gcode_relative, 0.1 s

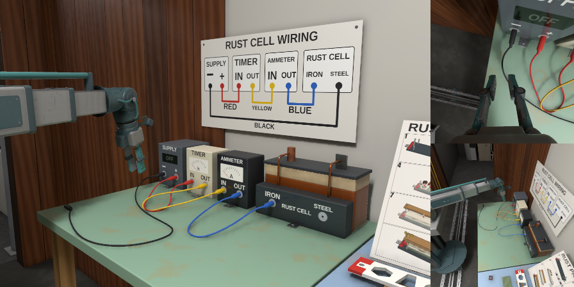R 725 255 883, 26 10 -96, 26 -97 -4, 24. Camera 103 -687 1141, 71 68 -16, 69 -72 0

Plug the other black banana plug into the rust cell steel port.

G91 G1 X-21.4 Y-0.5 Z-0.5 A0.5 B0.3 C4.1 S24.3
